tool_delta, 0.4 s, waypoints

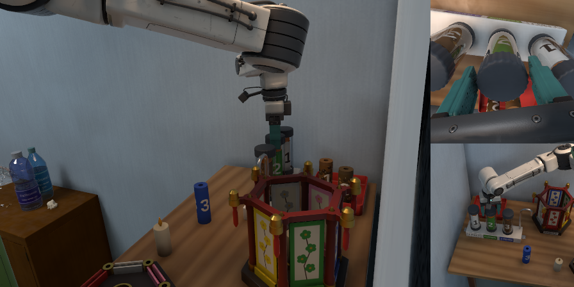R 149 311 898, 0 100 0, 16 0 99, 67. Base. Camera 490, -3 32 95, 100 9 0

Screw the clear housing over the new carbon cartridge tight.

R500500500500500421500 B500500500
